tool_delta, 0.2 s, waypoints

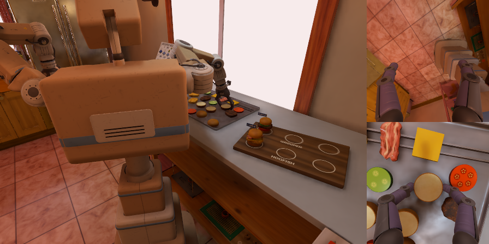R 232 551 1166, 25 94 24, 70 0 -71, 57, tips 0 -36 146, 0 37 147. L -633 363 968, 0 100 0, 99 0 13, 126, tips 0 75 146, 0 -74 147. Base. Camera 572, -3 49 87, 100 5 0

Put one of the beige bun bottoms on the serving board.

R510503472500500500483t500503500i500494500 L500500500500500500500 B500500500
